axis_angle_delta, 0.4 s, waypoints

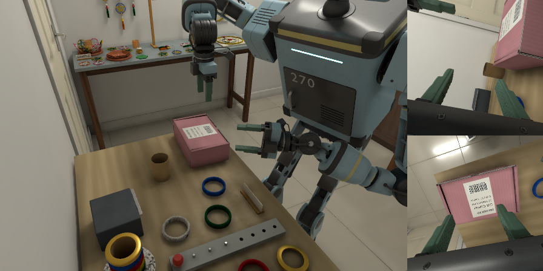R 389 -256 221, -1 -1 -100, 33 94 -1, 70. L 401 -63 138, 66 -75 0, 0 -1 -100, 70. Base. Camera 941 409 626, -53 -64 -56, -77 64 0

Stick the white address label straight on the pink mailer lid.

done
